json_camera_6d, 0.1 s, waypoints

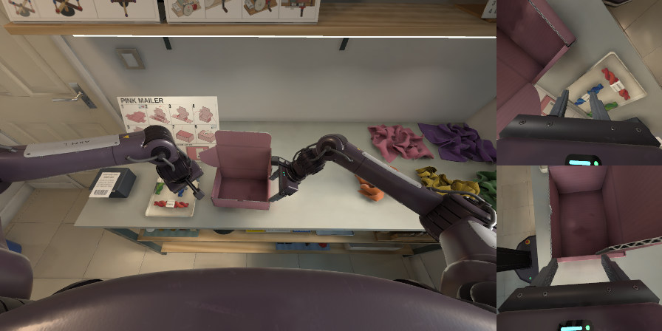R 94 89 700, -46 49 74, 8 -81 58, 84. L -213 65 669, -8 30 95, -78 57 -25, 40. Base. Head 0 54. Camera 1562, 0 -58 -81
{"right": {"position": [0.094, 0.089, 0.700], "rotation": [-0.884, -0.328, -0.333, 0.082, -0.810, 0.580], "gripper": 0.084}, "left": {"position": [-0.213, 0.065, 0.669], "rotation": [0.621, 0.762, -0.184, -0.780, 0.575, -0.249], "gripper": 0.040}, "base": [0.000, 0.000, 0.000], "head": [0.000, 0.951]}

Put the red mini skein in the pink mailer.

{"right": {"position": [0.095, 0.096, 0.709], "rotation": [-0.892, -0.321, -0.320, 0.085, -0.812, 0.577], "gripper": 0.084}, "left": {"position": [-0.250, 0.075, 0.666], "rotation": [0.815, 0.554, -0.170, -0.573, 0.729, -0.374], "gripper": 0.046}, "base": [0.000, -0.001, 0.000], "head": [-0.008, 0.947]}
